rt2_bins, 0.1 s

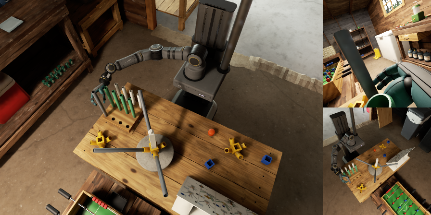R 576 -373 911, 65 65 -39, 71 -71 0, 37, tips 9 15 104, 18 64 105, 3 64 106. Base. Camera 927 273 1918, -42 -27 -87, -49 87 -3

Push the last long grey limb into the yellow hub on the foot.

0 128 128 128 128 128 128 184 130 140 129 128 122 129 128 119 128 128 128 128
